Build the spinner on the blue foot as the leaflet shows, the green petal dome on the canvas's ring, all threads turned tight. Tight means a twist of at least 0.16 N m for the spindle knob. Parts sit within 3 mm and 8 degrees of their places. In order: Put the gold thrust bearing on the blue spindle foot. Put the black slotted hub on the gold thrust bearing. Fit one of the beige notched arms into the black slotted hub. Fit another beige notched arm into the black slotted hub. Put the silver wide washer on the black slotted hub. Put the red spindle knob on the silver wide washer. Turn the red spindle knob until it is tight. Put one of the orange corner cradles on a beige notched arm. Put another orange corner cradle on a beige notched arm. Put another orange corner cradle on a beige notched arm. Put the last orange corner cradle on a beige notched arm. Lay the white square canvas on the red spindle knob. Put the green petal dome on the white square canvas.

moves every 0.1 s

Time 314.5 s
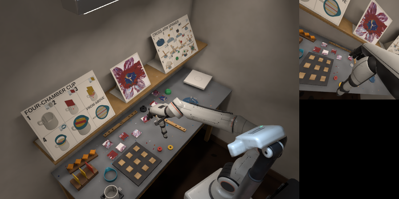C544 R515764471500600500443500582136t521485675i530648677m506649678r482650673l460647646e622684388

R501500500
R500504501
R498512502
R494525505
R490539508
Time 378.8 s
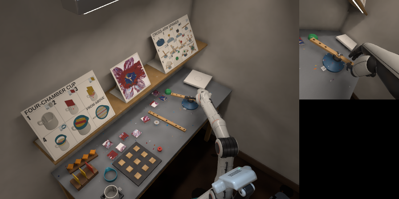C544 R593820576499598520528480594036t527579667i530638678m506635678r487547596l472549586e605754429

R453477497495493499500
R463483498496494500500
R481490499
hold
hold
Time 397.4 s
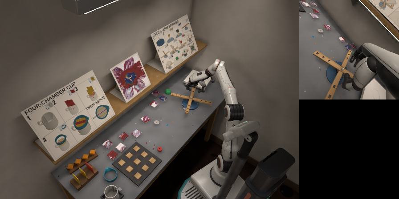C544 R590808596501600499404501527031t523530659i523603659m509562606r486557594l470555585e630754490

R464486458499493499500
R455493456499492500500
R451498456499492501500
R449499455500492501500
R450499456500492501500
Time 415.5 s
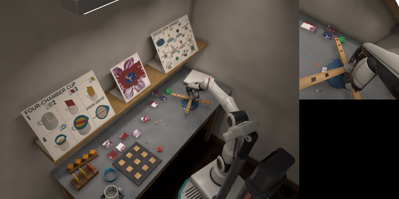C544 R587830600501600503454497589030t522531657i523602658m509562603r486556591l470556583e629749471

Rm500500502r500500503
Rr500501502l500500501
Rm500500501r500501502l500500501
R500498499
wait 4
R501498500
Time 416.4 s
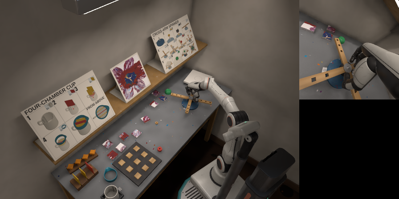C544 R587829600501600503454497589030t523531657i523602658m509562605r486557594l469555584e629749471

R501494499
R500488499
R496479493
R491468483500501500500
R484467469500502500500
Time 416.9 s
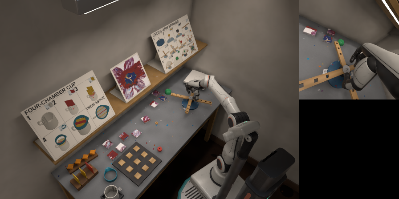C544 R586821597500600503454497589030t523531657i523602658m509562605r486557594l469555584e630748467

R477475458499502500500
R476484458499502500500
R482490467499502500500
R489495480
R495498491
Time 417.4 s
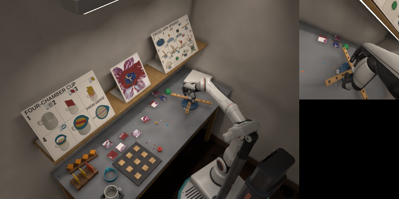C544 R576812578500600504458497591030t523531657i523602658m509562605r486557594l469555584e634747453

hold
hold
hold
R501500500
hold
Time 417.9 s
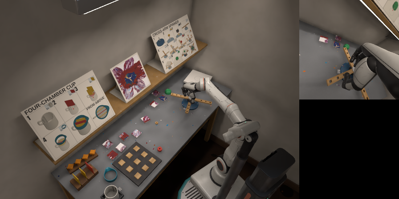C544 R575812578500600502457498590030t523531657i523602658m509562605r486557594l469555584e634747453

R500501500
hold
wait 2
Rt500499501i500502502m500500501
Rt501492510i500512512m499501516
Rt502477518i504528519m498516545
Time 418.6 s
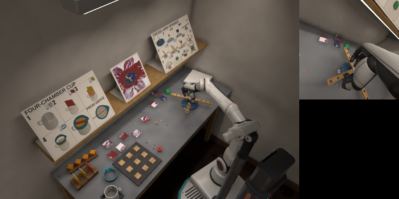C544 R575813578500600502457498590035t523528660i522607664m509562610r486557594l469555584e634747453

Rt502466517i509538514m498556565
Rt499464507i509525506m501575552
Ri506510500m502558521
Rt497490498i503505499m502530501
Rm501515499
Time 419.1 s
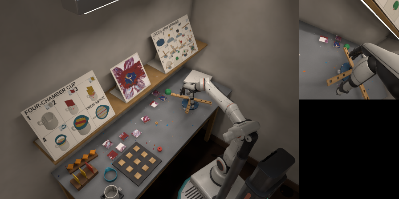C544 R575813578500600502457498590136t523485675i533645678m509640678r486557594l469555584e634747453

hold
hold
hold
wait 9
R498500495500499500500t500507502i500499501m500498500
R494500488500497500500t500513502i500493501m500493500
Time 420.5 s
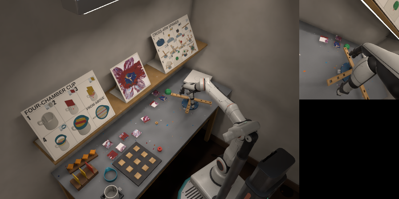C544 R575813577500600502457498590136t522486675i533648677m509648678r486557594l469555584e634747453

R488500477500495500500t500516501i500488501m500488500
R481501467500492500500t500511500i500487500m500488500
R475502456500489500500t500509500i500489500m500488500
R471502449499486500500t500511500i500489500m500488500
R468503445499485500500t500512500i500488500m500488500
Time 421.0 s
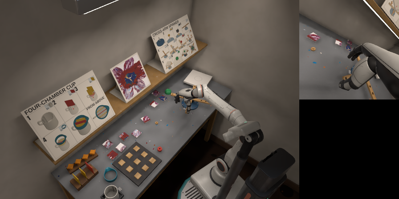C544 R564814558500600503442498581100t522507677i533629678m509629678r486557594l469555584e640749443

R467503443498485500500t500510500i500489500m500488500
R467503441498485501500t500509500i500489500m500488500
R466503441498484501500t500509500i500488500m500488500
R466504441498484501500t500509500i500488500m500488500
R466505441497485501500t500509500i500489500m500489500
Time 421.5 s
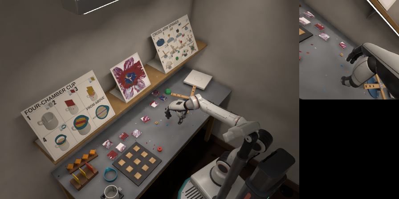C544 R548815529501600503423498564068t522521677i533611678m509611678r486557594l469555584e652751439

R465510439497485501500t500508500i500495500m500495500
R464515438497484501500t500503500i500497500m500497500
R466522441498486501500t500499500
R470527448498488501500t500503499i500497499m500497499r500500498l501500499
R476528457497491501500t500502500i500499500m500499500r500499500l501500500
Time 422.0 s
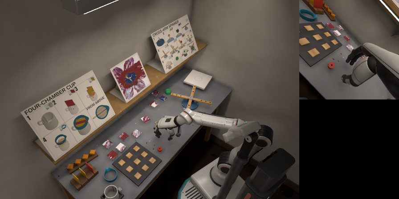C544 R529824497501600503409500541053t522528677i533602678m509603678r486557594l469555584e655751447

R483526469497494501500
R489518480498496501500i500501500r500500501
R494511489
R498505496499499502500
R500501499
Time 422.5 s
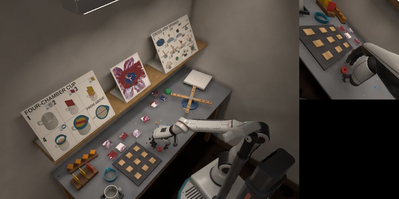C544 R522834484501600501405500533050t522531677i533602678m509602678r486557594l470555584e653750450

hold
hold
hold
hold
R501506501
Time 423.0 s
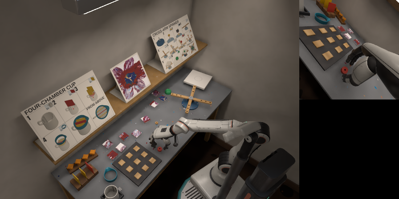C544 R522834484500600500405500532050t522531677i533602678m509602678r486557594l470555584e653750450

R501513501499500500500
R501516500
R501514500
R501508500
hold
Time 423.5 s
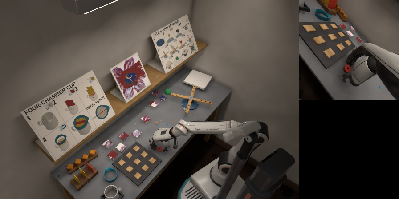C544 R522841484500600500405500532050t522531677i533602678m509602678r486557594l470555584e651749450

hold
Rt500504499i500498500m500497500
Rt500506499i500496500m500495500
Rt500505500m500495500
Ri500496500m500495500
Rt499503500i500496500m500495500
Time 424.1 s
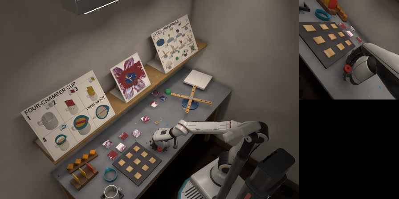C544 R522841484500600500405500532038t522536677i533597678m509595678r486557594l470555584e651750450

Rt499504500m500495500
Rt500504500i500496500m500495500
Rt500504500i500496500m500495500
Rt500504500i500496500m500495500
Rt500499500i500496500m500499500
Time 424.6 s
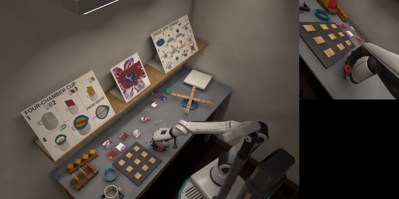C544 R522841484500600500405500532027t521541677i533591678m509589678r486557594l470555584e651750450

Rt500499500i500496501
Ri500496500
Rt500502500i501500500m500499500
Rt501512497i500497498m500495498r500500498l500500498
Rt501517496i499494498m500492497r500500496l501500496
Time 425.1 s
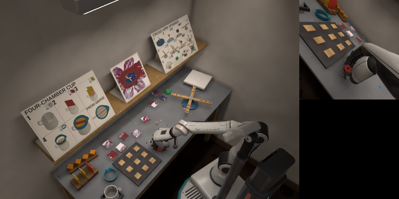C544 R522841484500600500405500532025t522542676i534588678m509588678r486557593l470555583e651750450

Rt501514496m500493497r500500496
Rt501515496i498493498m499492497r500500496l501501496
Rt502517495i498491497m499491496r500500496l501501496
Rm499490496r500500496
Rt502518495i499490497r500501496l500501497
